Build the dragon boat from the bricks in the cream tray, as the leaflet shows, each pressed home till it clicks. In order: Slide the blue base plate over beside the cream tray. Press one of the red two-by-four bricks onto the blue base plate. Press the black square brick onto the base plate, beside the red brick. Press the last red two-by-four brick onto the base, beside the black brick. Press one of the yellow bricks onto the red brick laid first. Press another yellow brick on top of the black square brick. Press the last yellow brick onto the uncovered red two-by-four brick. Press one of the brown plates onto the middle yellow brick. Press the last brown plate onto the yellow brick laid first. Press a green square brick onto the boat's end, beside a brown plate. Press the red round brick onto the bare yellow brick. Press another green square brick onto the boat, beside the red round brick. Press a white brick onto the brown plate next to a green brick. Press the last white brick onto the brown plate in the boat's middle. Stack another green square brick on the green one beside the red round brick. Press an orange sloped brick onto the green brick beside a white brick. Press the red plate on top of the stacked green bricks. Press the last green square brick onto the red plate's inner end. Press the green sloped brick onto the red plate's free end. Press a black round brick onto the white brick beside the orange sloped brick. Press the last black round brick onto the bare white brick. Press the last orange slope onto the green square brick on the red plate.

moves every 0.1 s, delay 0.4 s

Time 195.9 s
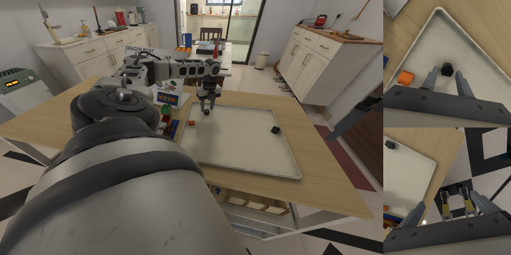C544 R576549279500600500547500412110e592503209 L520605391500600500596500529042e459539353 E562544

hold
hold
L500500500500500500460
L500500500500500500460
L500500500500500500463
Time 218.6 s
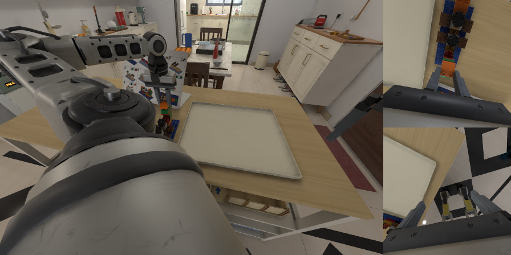C544 R576549279500600500547500412110e592503209 L470578368500600500401500516031e414522322 E562544

hold
L500502501
L500503501
L500504500
L500505500
L500507500
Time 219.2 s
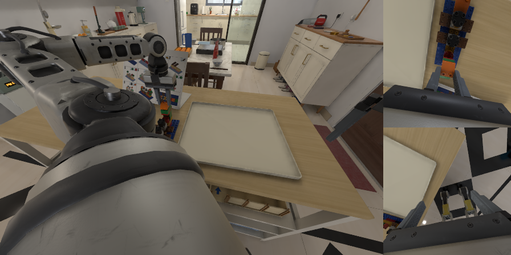C544 R576549279500600500547500412110e592503209 L470579368500600500401500516031e414522322 E562544

L500509500
L500510499
L500511499
L499513500
L499516500
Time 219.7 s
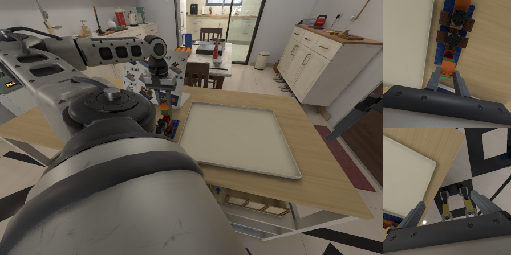C544 R576549279500600500547500412110e592503210 L470581369500600500401500516031e414522323 E562544

L500501501499500500500
hold
L500499500
hold
hold
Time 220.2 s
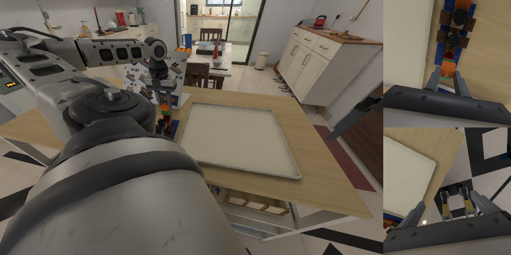C544 R576549279500600500547500412110e592504210 L470582369501600501401500516031e414522323 E562544

hold
L499499500500500500510
L499499499500500500509
hold
hold
L501501502
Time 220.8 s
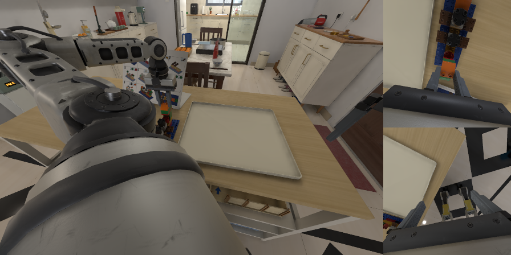C544 R576549279500600500547500412110e592503209 L470581368500600500401500516031e414521322 E562544

L501501506499500501500
L502501510
L502501513
L502502512
L501502507
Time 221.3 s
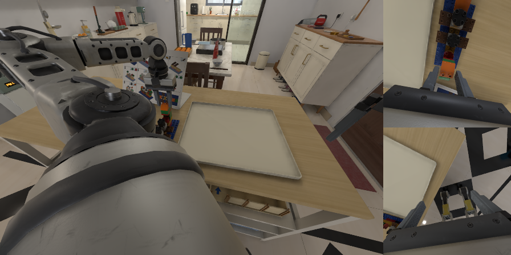C544 R576549279500600500547500412110e592503209 L470581368501600500401500516040e414521322 E562544

hold
hold
L500500500500500500472
hold
L501500501
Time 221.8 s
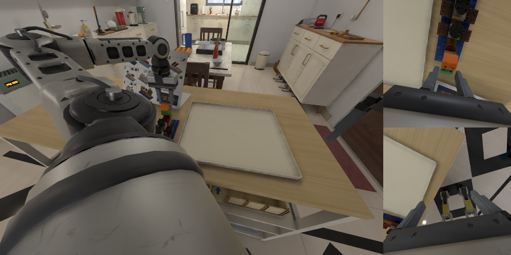C544 R576549279500600500547500412110e592503209 L471582374500600499401500516040e417522326 E562544

L501502501
L501504500
L500506500
L500506500
L500507500
